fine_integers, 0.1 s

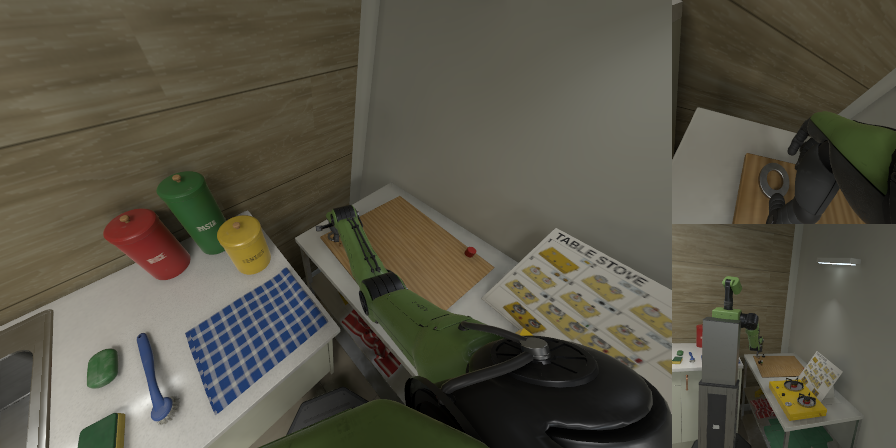R 679 -192 888, 0 0 -100, 100 -9 0, 35, tips 15 12 111, 15 81 112, 7 44 74, -10 40 66. Base. Head -18 48. Camera 125 -25 1585, 64 -21 -74, -31 -95 0
67943,-19194,88766,-23160,-21202,12,3491,1531,1245,11116,1519,8108,11175,654,4363,7428,-987,4012,6604,0,0,0,-3151,8382

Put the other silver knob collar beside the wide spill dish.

67937,-19223,87115,-23189,-21207,9,3499,1523,1234,11117,1537,8134,11176,655,4363,7438,-985,4012,6614,0,0,0,-3149,8382
